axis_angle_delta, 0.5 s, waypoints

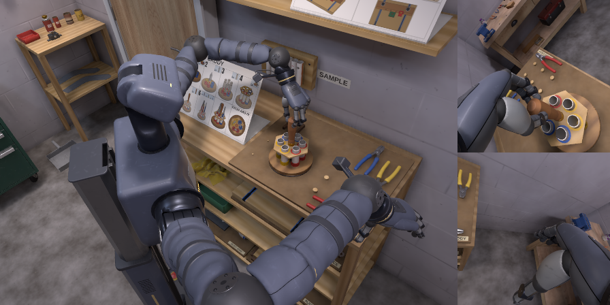R 504 -328 306, 0 0 -100, 100 0 0, 96, tips 15 -12 123, 21 106 124, 4 106 125, -13 107 122, -28 104 102. L 511 198 217, 0 0 -100, -25 97 0, 21, tips 22 -29 124, 24 -65 125, 5 -64 125, -10 -43 56, -22 -41 51. Base. Camera 113 -656 1004, 13 70 -70, 96 -27 -9

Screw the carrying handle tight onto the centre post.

right position: 0.0 0.0 0.0
left position: 0.0 -0.1 -0.1; rotation: 0.00 0.00 1.00 15.7; gripper: 3.2; thumb: 0.0 0.6 0.0; index: 0.0 -0.6 0.0; middle: 0.0 -0.6 0.0; ring: 0.0 0.0 0.0; little: 0.1 0.0 0.1
base: 0.0 0.0 0.0
